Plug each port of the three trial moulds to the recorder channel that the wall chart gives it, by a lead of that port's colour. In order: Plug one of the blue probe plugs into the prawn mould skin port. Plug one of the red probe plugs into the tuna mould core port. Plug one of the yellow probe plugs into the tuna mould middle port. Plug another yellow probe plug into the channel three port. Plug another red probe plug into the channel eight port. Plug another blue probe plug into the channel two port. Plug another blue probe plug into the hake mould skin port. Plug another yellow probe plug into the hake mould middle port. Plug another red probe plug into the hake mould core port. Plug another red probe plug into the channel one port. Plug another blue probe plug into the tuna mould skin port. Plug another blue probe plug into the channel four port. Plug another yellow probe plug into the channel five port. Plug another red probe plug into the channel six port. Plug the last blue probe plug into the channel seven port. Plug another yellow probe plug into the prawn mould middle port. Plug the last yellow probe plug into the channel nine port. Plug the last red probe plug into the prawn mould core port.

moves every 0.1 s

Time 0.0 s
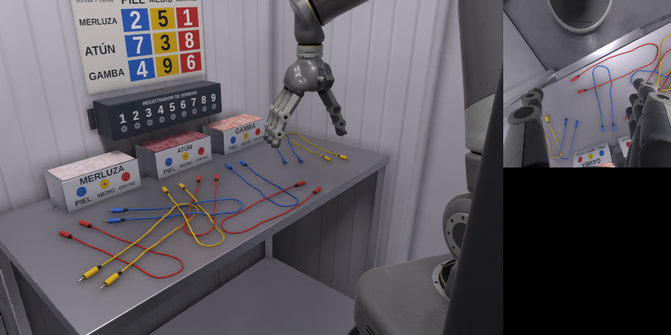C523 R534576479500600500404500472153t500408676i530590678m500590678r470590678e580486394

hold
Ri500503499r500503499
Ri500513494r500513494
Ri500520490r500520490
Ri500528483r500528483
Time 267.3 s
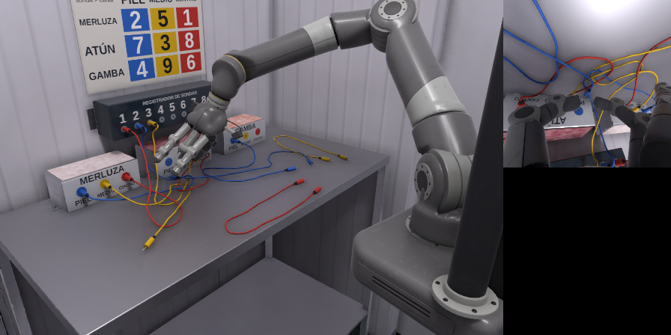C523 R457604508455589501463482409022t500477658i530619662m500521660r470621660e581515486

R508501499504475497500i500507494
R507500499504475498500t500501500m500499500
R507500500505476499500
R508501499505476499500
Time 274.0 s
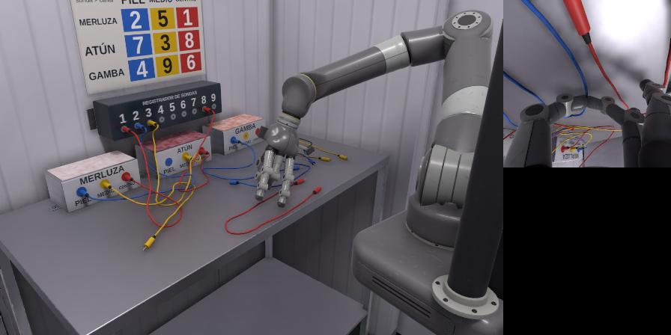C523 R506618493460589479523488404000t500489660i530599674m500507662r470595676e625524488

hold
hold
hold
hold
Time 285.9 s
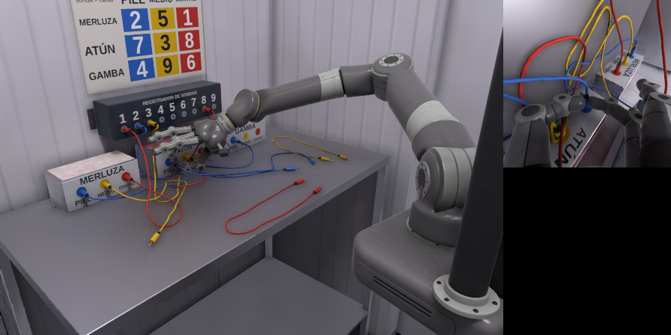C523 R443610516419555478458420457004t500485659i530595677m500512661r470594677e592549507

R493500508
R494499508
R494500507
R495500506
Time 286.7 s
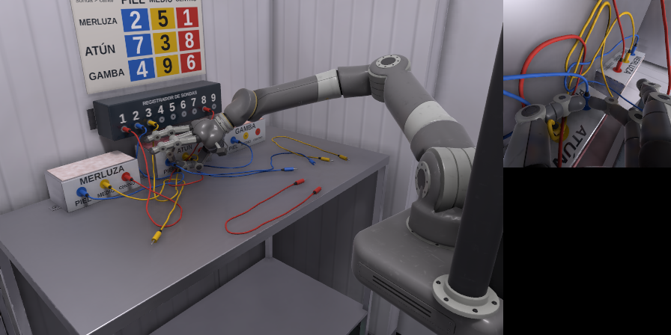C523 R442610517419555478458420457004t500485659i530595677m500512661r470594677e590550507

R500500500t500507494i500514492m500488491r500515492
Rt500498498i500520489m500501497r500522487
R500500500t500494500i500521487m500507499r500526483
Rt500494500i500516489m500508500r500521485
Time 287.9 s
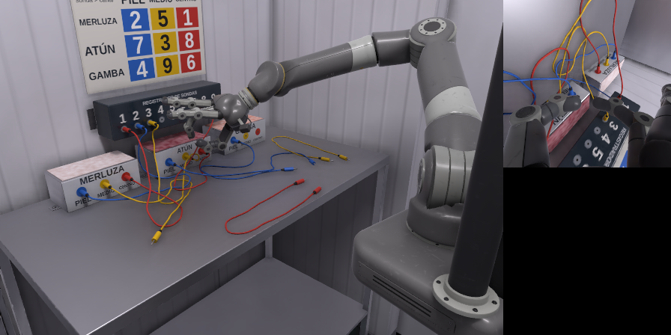C523 R460590508419556485454422458017t500478658i530625657m500519660r470629652e609528495

R524490496504515496500r500496503e515456462
R524498500504518495500e504453457
R521501502503518494500e493452453
R519503502503517494500r500502498e484455451
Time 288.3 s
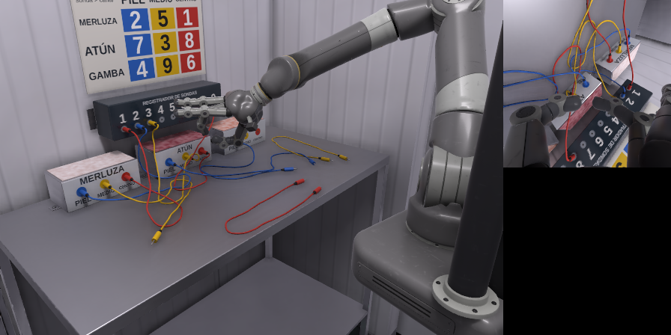C523 R471588509423563511437429470017t500479658i530625657m500519660r470621660e611508477

R518503503503516494500r500503497e477458448
R519503504502517493500r500503497e471461444
R519503504502518493500r500503497e466467443
R518503504502517493500r500503497e464473444
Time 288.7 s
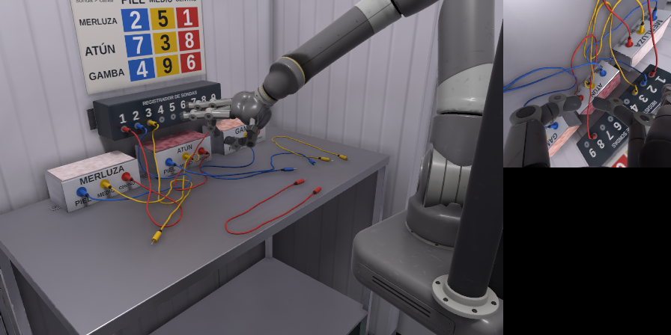C523 R479590511435569532425436485017t500479658i530625657m500519660r470619662e601491453

R517503504501516493500r500503497e466481450
R516502503501516493500r500503497e471488459
R516502503501515493500r500506494
R518502504500516493500
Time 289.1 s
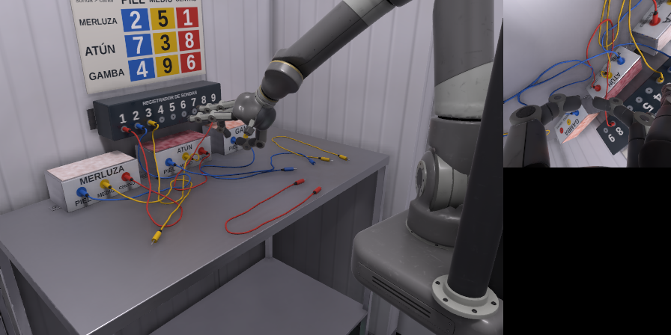C523 R487591513451574546418443503017t500479658i530625657m500519660r470618663e589485435

R522503506499521491500e488498488
R526503508498526490500e491501501
R528503509498528489500e492503512
R529504509497528489500
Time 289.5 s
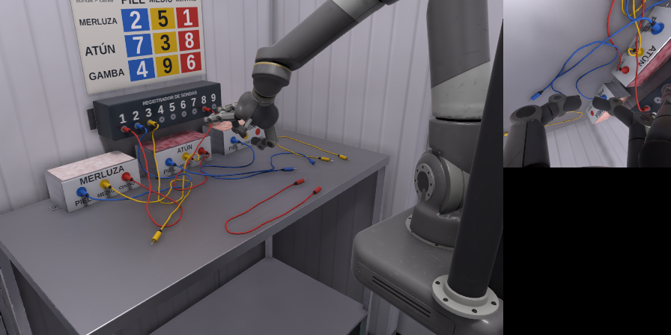C523 R497592517477580556417454532017t500479658i530625657m500519660r470619662e585485434

R529506509495528490500
R528506509494528490500
R528506509493527490500
R528507510492527491500
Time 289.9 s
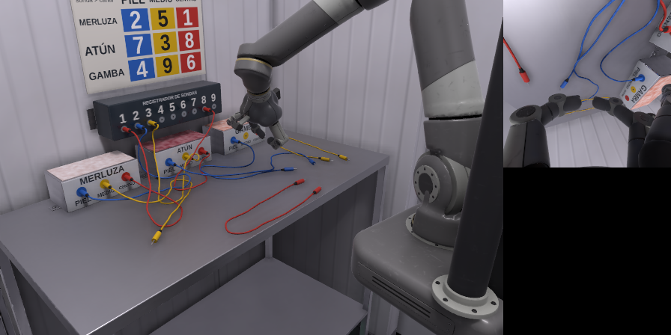C523 R512595521515586549436470571017t500479658i530625657m500519660r470619662e580489445

R529508510491528492500
R528512510491527493500
R525519509492523495500
R520524507493518496500
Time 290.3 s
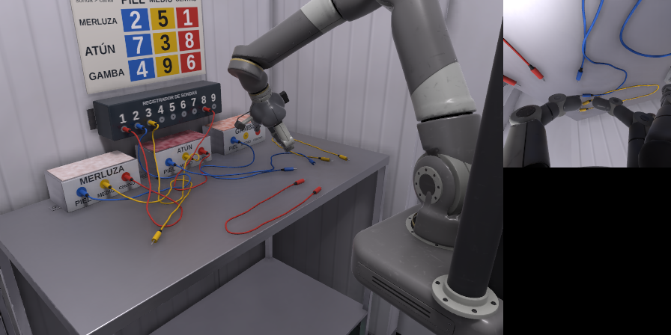C523 R524601526537588529466485593017t500479658i530625657m500519660r470619662e575495458

R509525503496510498500
R500522500e497510516
R500513499
R503505501
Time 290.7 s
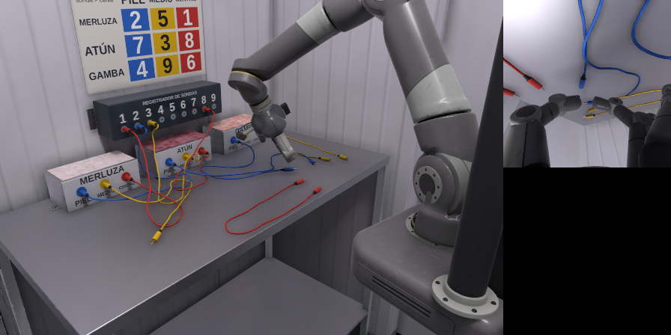C523 R525608526540588525471487595017t500479658i530625657m500519660r470619662e573500465

hold
hold
R499512499
R499522499499499500500
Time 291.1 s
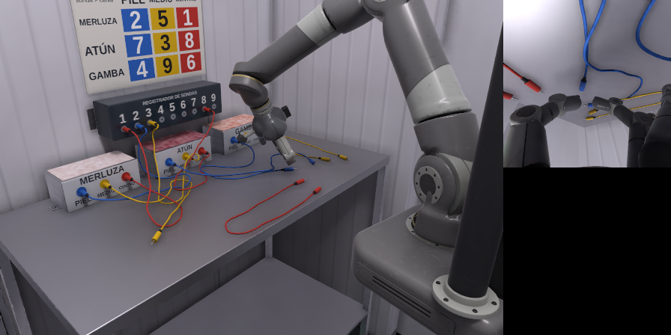C523 R526610526540588525470487595017t500479658i530625657m500519660r470619662e572500466

R499524500
R500518500
R500513499
R500508500
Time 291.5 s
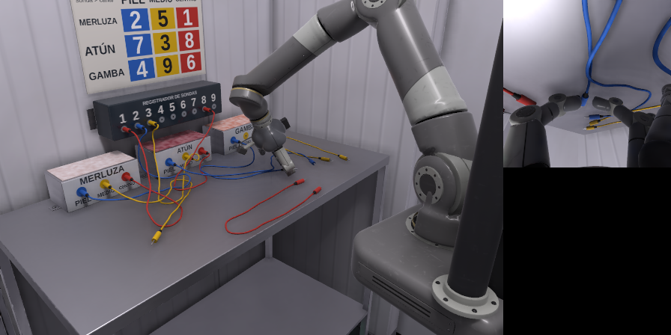C523 R525619526540589524470488594017t500479658i530625657m500519660r470619662e570504469

R501504500
hold
R500501500t500500501
Rt500500501
Rt500503501m500495500
Rt500504501
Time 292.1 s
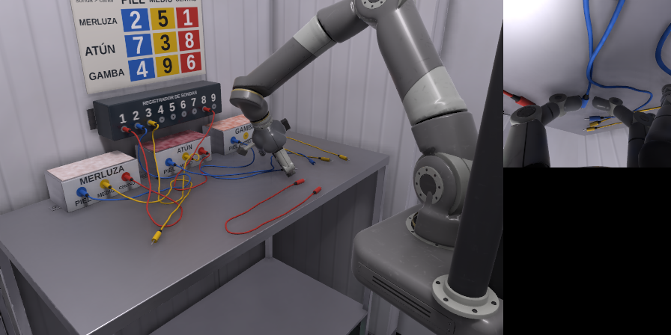C523 R525620526540589524470488594015t500480657i530625657m500518661r470619662e570504470

Rt500504501m500494500
Rt500504500m500494499
Rt500503500m500494499
Rt500499500m500499499
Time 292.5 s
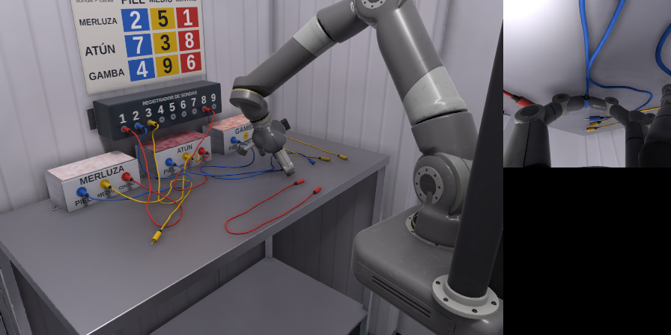C523 R525620526540589524470488594005t500484658i530625657m500512660r470619662e570504470

Rt500504497i500497503m500491495r500504497
Rt500510494i500494505m500483489r500501500
Rt500510494i500493506r500497502
Rt500511494i500492506m500482489r500494505
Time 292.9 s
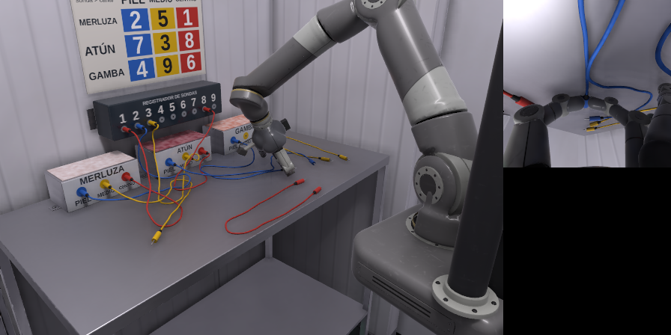C523 R525620526540589524470488594005t500484657i530620661m500511660r470619662e570504470

Rt500512493i500492506m500481488r500494504
Ri500492506m500480488r500497502
Rt500513492i500492505
R500500500i500492505m500479487r500494504
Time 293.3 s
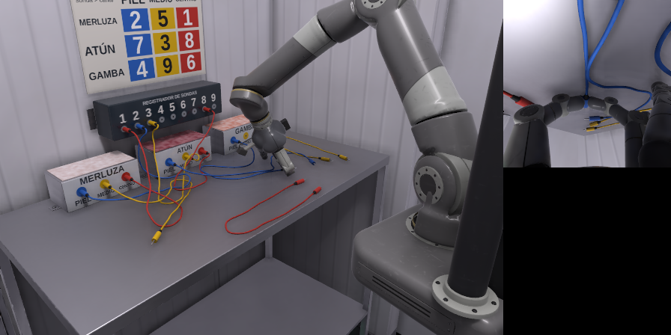C523 R525620526539589524470488594005t500484658i530613666m500511660r470612667e570504470

R501499500t500514492i500492505m500478486
R501499500t500514491i500492505m500478485r500494504
R500497500
R499492500t500515490i500492505m500477484r500496502
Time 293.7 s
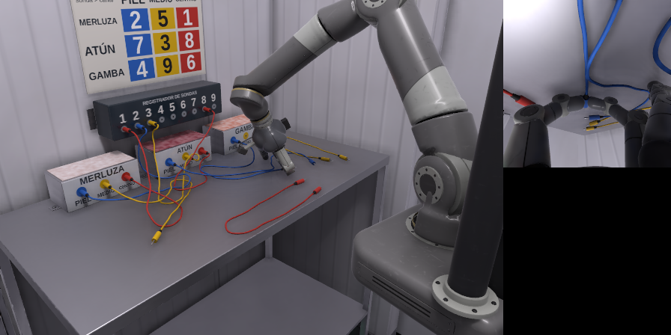C523 R525619526539589525470487594004t500484658i530608669m500511660r470606671e571503469

R499485499t500516490i500492505m500476483
R497477499500499500500t500514491i500492504m500478485r500497502
R494470499501497500500t500511493i500492504m500483489r500494503
R487463496504490501500t500508495i500493503m500488493
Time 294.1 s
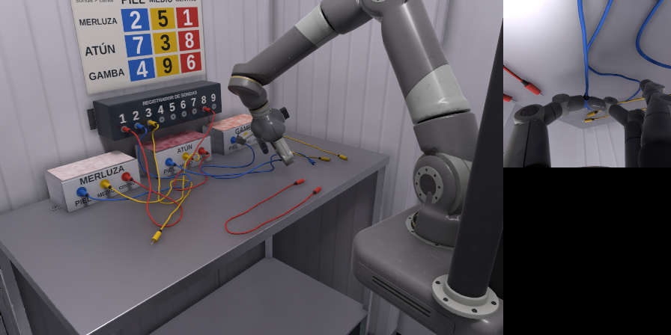C523 R524609526539589526467487594004t500484658i530598675m500511660r470602674e572500464

R480459492508483503500i500494502r500497501e512479468
R475466490510478505500i500497501r500498501
R473478491510475507500i500499500m500487492r500498501
R473487491510473509500t500510494i500502500m500485491
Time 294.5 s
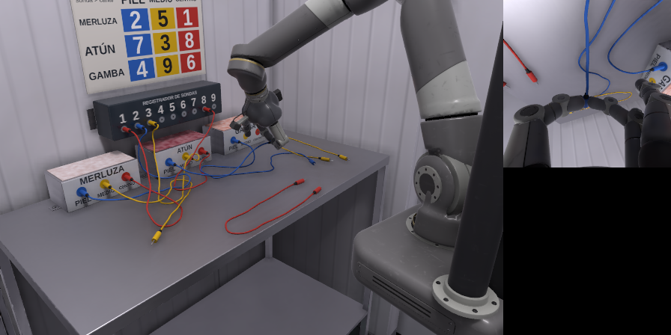C523 R513595522520586547442472576004t500484658i530593677m500511661r470597676e578491450

R474489490509472510500t500511493m500482489r500499500
R474489490508472511500t500513492m500480487
R474490491507473512500t500514491m500478485r500499500
R474491491505473512500t500516490m500476483
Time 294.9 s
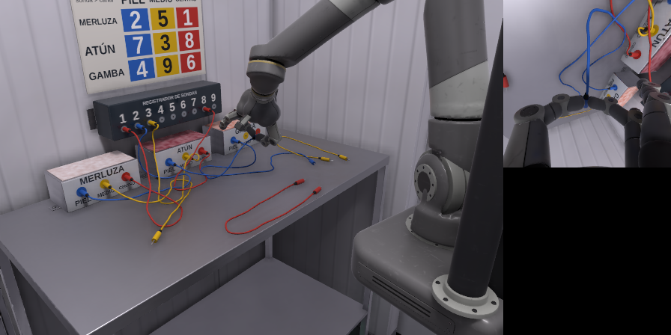C523 R501590518484580559422453543004t500484658i530595677m500511661r470596676e584485433

R476492492504474512500
R482494496502480510500t500517489m500475483r500499500
R489496498501488507500
R491497499500491506500
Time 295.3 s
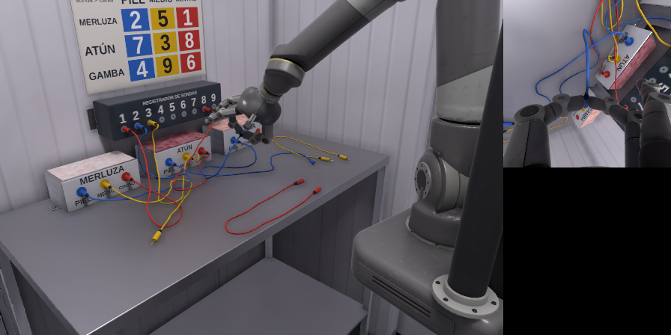C523 R493587515459574554420442518004t500484658i530595677m500511661r470594676e587484426

R491498498500491505500t500516490m500476484
R492498499501492505500t500513492i500499500m500480488r500499501
R492499499500492504500t500511493m500482489
R492498499500491504500t500509494i500499500m500485491
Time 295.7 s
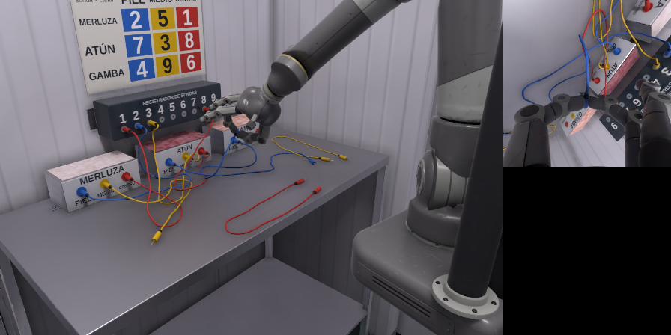C523 R488586513447570547423437507004t500484658i530594677m500511661r470594677e589484428

R490496499500489506500
R488494498500487507500t500511493i500501500m500483490
R487494498499487507500t500513492m500480488r500501499e535513543
R486495498499487507500t500514491m500478485e534518545
